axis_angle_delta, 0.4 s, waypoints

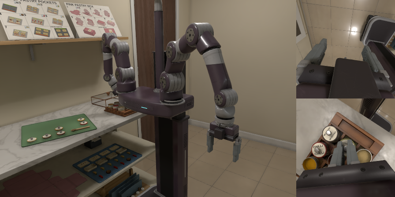R -78 -376 90, -39 35 -86, 66 75 0, 12. L 173 527 98, 0 0 -100, 0 -100 0, 94. Base. Camera 885 858 542, -67 -69 -27, -71 71 -4

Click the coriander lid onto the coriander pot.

right position: -0.4 0.4 -0.7; rotation: -0.66 -0.75 -0.02 5.3; gripper: 0.0
left position: 0.0 0.0 0.0
base: 0.0 0.0 0.0
